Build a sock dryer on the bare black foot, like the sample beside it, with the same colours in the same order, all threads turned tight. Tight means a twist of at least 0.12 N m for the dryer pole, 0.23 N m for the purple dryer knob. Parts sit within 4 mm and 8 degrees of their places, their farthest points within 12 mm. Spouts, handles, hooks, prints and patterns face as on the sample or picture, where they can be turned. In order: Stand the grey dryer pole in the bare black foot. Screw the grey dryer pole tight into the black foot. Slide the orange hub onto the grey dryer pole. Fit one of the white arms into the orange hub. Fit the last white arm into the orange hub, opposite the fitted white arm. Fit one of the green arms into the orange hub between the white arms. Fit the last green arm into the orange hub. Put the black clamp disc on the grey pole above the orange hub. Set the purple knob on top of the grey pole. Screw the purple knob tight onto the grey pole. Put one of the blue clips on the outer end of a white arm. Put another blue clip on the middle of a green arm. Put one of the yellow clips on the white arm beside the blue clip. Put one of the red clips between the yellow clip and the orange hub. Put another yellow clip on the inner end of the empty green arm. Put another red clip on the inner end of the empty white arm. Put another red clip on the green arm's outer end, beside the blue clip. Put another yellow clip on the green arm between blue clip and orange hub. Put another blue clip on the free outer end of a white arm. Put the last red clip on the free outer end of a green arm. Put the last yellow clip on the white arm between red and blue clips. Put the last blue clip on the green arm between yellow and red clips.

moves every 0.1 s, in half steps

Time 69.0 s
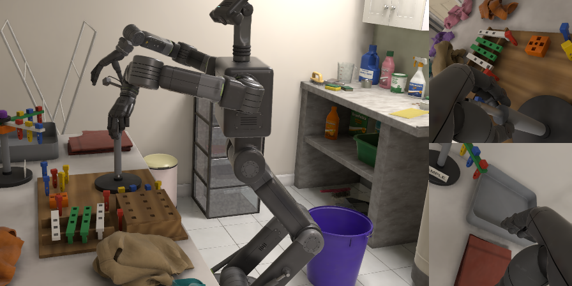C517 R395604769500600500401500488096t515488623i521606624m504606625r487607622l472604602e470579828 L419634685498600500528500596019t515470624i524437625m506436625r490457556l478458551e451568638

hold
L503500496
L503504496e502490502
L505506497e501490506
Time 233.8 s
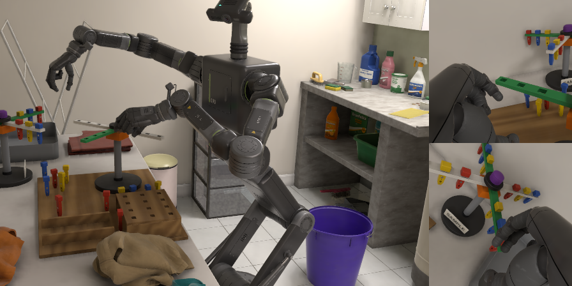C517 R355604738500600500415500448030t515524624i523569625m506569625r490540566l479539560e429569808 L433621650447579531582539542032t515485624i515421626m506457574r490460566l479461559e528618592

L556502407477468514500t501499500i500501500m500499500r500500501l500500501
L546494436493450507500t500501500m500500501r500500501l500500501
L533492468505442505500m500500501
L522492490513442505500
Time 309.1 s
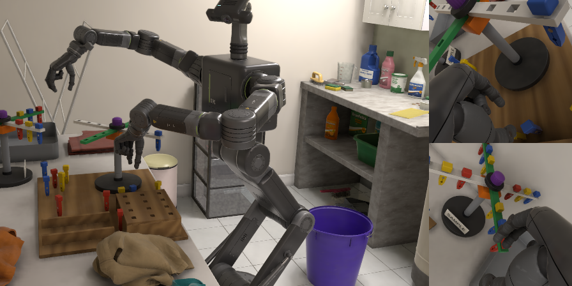C517 R356604738500600500415500448044t515518624i524576626m506576625r490540566l478539560e430566808 L439646642499600501561501421016t515474625i515431626m506457574r490460566l479460559e522596588

L503538496498490500500
hold
L502502498
L502498498500500500500
hold
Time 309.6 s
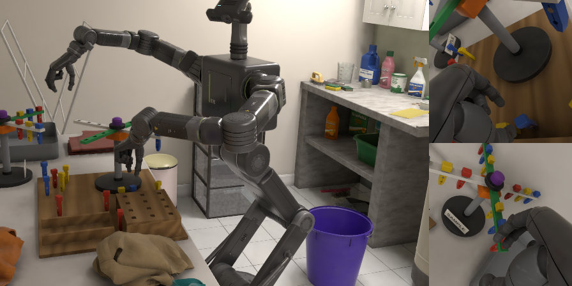C517 R356604738500600500415500448044t515518624i524576626m506576625r490540566l478539560e430566808 L439651642500600500565500424016t515474625i515431626m506457574r490460566l479460559e522598588

L502500500t500499500i500502500
L502514500500498500500e500500500
L502532500e500508502
L502546500500498500500e499518504
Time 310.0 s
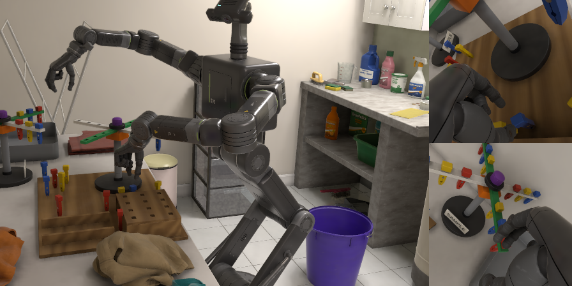C517 R356604738500600500415500448044t515518624i524576626m506576625r490540566l478539560e430566808 L439655642500600500565500424014t515474625i515433626m506457574r490460566l479460559e522599588

L502552500e501524504
L504546499
L504536499
L502520498
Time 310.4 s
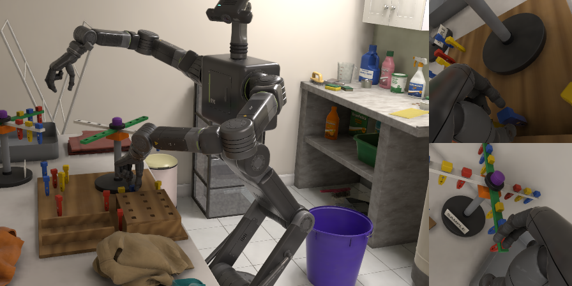C517 R356604738500600500415500448044t515518624i524576626m506576625r490540566l478539560e430566808 L439664642501600500566500425014t515474625i515433626m506457574r490460566l479460559e522603589

hold
hold
hold
Lt499495500i500506500
hold
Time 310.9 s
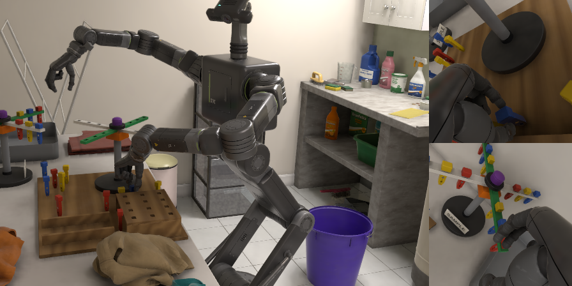C517 R356604738500600500415500448044t515518624i524576626m506576625r490540566l478539560e430566808 L439665642500600500566500425010t515471625i515436626m506457574r490460566l479460559e522604589

Lt500495500i501507500
Lt500495500i501507500
Lt500497500
Lt501493498i501507498m500500499
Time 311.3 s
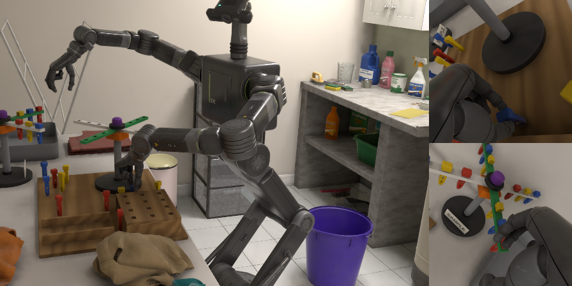C517 R356604738500600500415500448044t515518624i524576626m506576625r490540566l478539560e430566808 L439665642500600500566500425005t515468625i516440627m506457574r490460566l479460559e522604589

Lt502486495i502513495m501500497r500500497l500500498
Lt502481493i503517492
L502484500m500500497r500500497l501500497
L504458501t502481494i503518493m500500497r500500497
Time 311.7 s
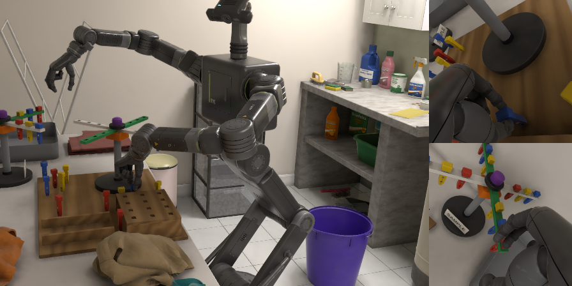C517 R356604738500600500415500448044t515518624i524576626m506576625r490540566l478539560e430566808 L439663642500600500566500425003t515466624i516441625m506457570r490460562l479460557e522604589

L503426507500498502500t502482494m500500497l501499498
L501400516500496500500m500500497r500500497l500500498
L498378530500494500500e484438497
L498368542500494500500i502519493m500500497r500499497l500500498e480430500
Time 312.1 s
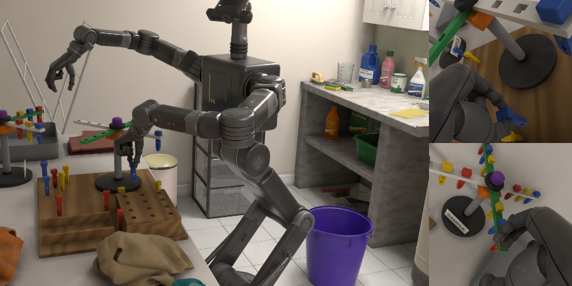C517 R356604738500600500415500448044t515518624i524576626m506576625r490540566l478539560e430566808 L438642646500600500568500427003t515466624i517441626m506456567r490460559l479460554e521595588

L498364551500492500500e472428507
L499368557500490500500t503482494m500500497r500499498l500499498e467430514
L497370565500490500500e459430520
L495378573500488500500e451426531
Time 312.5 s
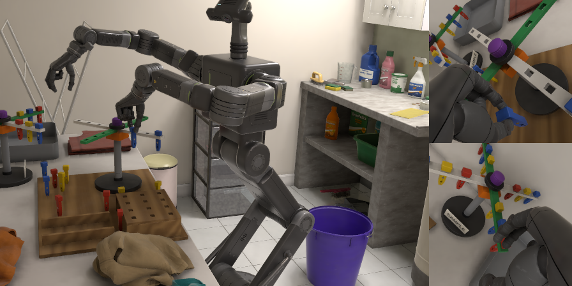C517 R356604738500600500415500448044t515518624i524576626m506576625r490540566l478539560e430565808 L437616659500600500573500431003t515466624i516441626m507456564r490459557l478459552e514580590

L495390587500486498500m500499499r499499499l500499499e445428540
L493400603502484500500e440420553
L492430619500480500500
L490456631500478500500
